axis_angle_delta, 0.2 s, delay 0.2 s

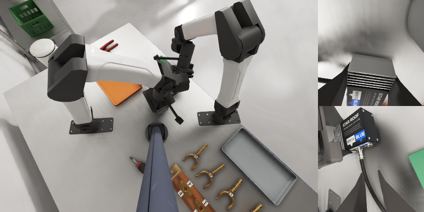R 223 -79 50, -62 23 -75, 78 34 -53, 23. L 116 -31 22, 16 9 -98, -40 92 2, 60. Camera -104 -4 619, 36 -2 -93, -7 -100 0

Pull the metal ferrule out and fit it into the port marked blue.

right position: -3.2 1.1 -1.1; rotation: 0.96 0.26 -0.09 3.6
left rotation: 0.41 -0.80 -0.44 0.1; gripper: 5.0
